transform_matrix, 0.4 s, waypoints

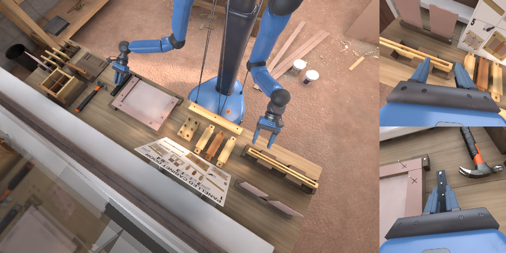R 517 -518 822, 77 0 -64, 0 -100 0, 19. L 471 419 927, 75 16 -64, 21 -98 0, 60. Base. Camera 797 289 1739, -26 -24 -93, -52 85 -7
right matrix: 0.635 -0.005 0.773 0.517 -0.004 -1.000 -0.003 -0.518 0.773 -0.001 -0.635 0.822; gripper: 0.019
left matrix: 0.627 0.212 0.750 0.471 0.134 -0.977 0.164 0.419 0.767 -0.002 -0.641 0.927; gripper: 0.060
base: 0.000 0.000 0.000

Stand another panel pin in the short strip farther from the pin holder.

right matrix: 0.636 -0.005 0.772 0.517 -0.004 -1.000 -0.004 -0.518 0.772 -0.001 -0.636 0.818; gripper: 0.018
